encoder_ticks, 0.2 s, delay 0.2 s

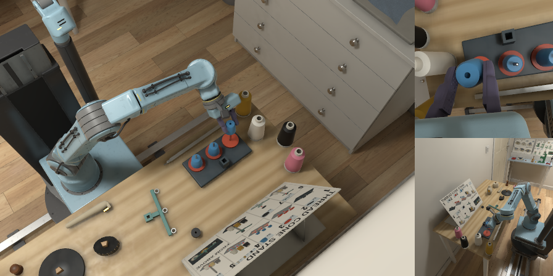R joints -29 28 56 83 -92 97 -117, 393 453 134, 63 0 -77, -1 -100 0, 34. Torso joints 177. Base. Camera 846 40 1228, -37 28 -88, 61 79 -1
1715,2369,2682,2987,996,3147,716,34,177,0,0,2048

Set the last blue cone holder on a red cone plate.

1703,2376,2676,2982,991,3149,720,24,177,0,0,2048
